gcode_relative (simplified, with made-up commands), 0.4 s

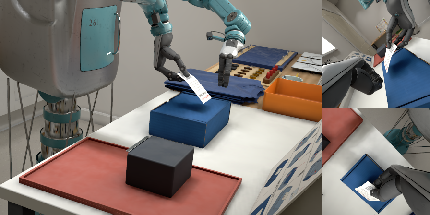R 437 -20 962, 87 1 -50, -50 0 -87, 0, tips 15 39 124, 21 49 125, 4 50 124. L 530 71 940, 6 -25 -97, -21 94 -26, 0, tips 14 -39 123, 22 -48 125, 5 -50 125. Base. Camera 863 -1189 1281, -36 87 -32, 91 41 9

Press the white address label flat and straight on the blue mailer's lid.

T1 G91 G1 X9.5 Y-3.6 Z-19.6 A0.2 B0.2 C0.7 S0.0
T1 M100 (thumb) -1.2 -0.2 0.5
T1 M100 (index) 1.1 1.1 1.0
T1 M100 (middle) 0.6 -0.3 -1.2
T2 G91 G1 X-1.6 Y-8.1 Z-2.1
